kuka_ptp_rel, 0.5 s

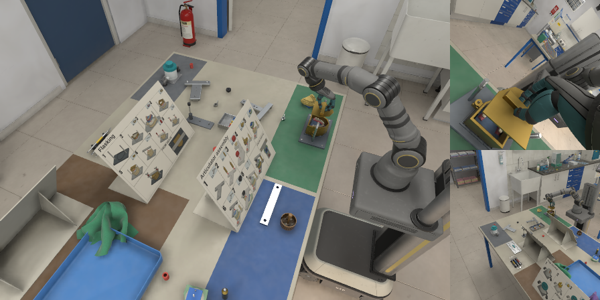R joints 4 35 -29 79 -3 103 147, 380 -198 155, -2 2 -100, -100 0 2, 11, tips 13 27 104, 18 50 106, 4 51 105. Torso joints 516. Base. Camera 418 862 1032, 24 -59 -77, -93 -37 -1

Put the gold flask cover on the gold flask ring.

PTP_REL {A1 0.03, A2 2.72, A3 0.41, A4 2.31, A5 1.28, A6 -4.49, A7 0.94}
GRIP(0.0)
